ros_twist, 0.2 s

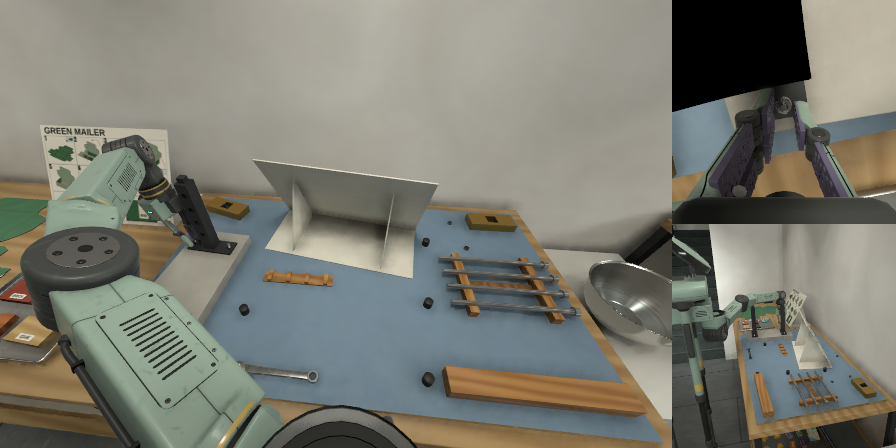R 732 418 68, -2 -18 -98, -94 33 -4, 18. Base. Camera 240 3 557, 75 3 -66, 3 -100 0

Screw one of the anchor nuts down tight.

twist: {linear: {x: -0.010, y: 0.001, z: -0.002}, angular: {x: 0.06, y: 0.38, z: 1.95}}
gripper: {position: 0.018}
cmd_vel: {linear: {x: 0.000, y: 0.000}, angular: {z: 0.00}}
